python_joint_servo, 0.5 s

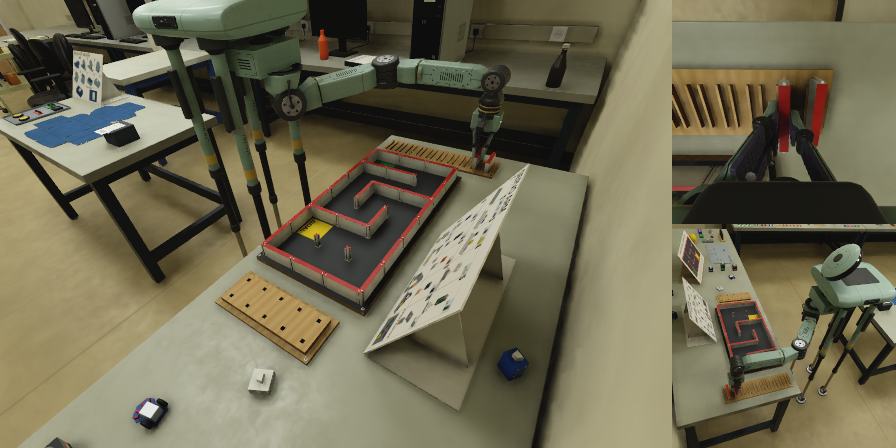R joints -57 97 94 59 82 90 88, 814 299 816, 0 0 -100, 100 0 0, 11. Torso joints 597. Base. Camera 1021 -807 1382, -48 60 -64, 82 57 -7
arm.servo_j([-0.988, 1.691, 1.639, 1.035, 1.432, 1.571, 1.532])
arm.gripper.move(0.011)
torso.move(0.597)
base.move(0.000, 0.000, 0.000)

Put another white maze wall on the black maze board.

arm.servo_j([-1.065, 1.789, 1.566, 1.355, 1.358, 1.620, 1.279])
arm.gripper.move(0.000)
